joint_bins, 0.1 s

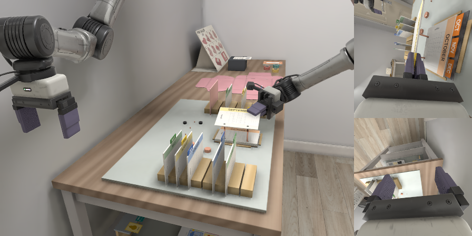R joints 35 15 -25 76 26 -103 20, 580 -222 1005, 0 0 -100, 0 -100 0, 94. L joints -1 43 -102 95 -103 -66 44, 91 134 867, 78 -58 -23, -28 0 -96, 3. Torso joints 642. Base. Camera 949 199 1224, -85 -34 -40, -34 94 -6

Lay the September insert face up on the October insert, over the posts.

128 128 128 128 128 128 128 255 128 127 128 124 127 127 131 0 128 128 128 128
